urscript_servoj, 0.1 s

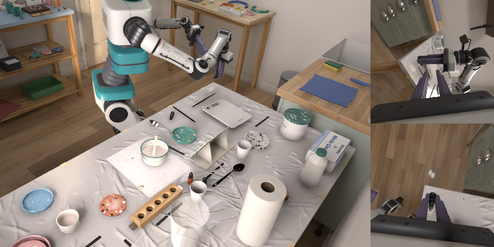R joints 59 21 -53 81 -121 97 14, 549 -104 81, 9 15 -98, 53 -84 -9, 19. L joints 42 39 -47 101 -79 50 -141, 491 -6 181, 16 -91 -38, 1 -38 92, 26. Torso joints 337. Base. Camera -243 -1517 903, 32 74 -60, 94 -34 8
servoj([1.0313, 0.3670, -0.9245, 1.4082, -2.1135, 1.6896, 0.2416]) # right
rq_move(217) # right
servoj([0.7329, 0.6752, -0.8228, 1.7626, -1.3757, 0.8685, -2.4688]) # left
rq_move(203) # left
set_torso([0.337])
set_base([0.000, 0.000, 0.0000])

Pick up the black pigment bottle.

servoj([0.9712, 0.4211, -0.8323, 1.4982, -2.1137, 1.7058, 0.5954]) # right
rq_move(229) # right
servoj([0.8112, 0.5253, -0.8969, 1.6490, -1.4431, 0.8882, -2.4792]) # left
set_base([0.000, 0.000, 0.0001])
